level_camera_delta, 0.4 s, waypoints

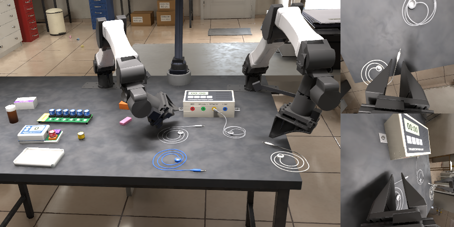R -12 522 1090, 73 62 28, 66 -75 -6, 20. L 271 526 925, -27 96 2, 53 13 84, 24. Camera 569, -2 44 90, 100 4 0

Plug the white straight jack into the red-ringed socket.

R500500500 L497529503505502499500
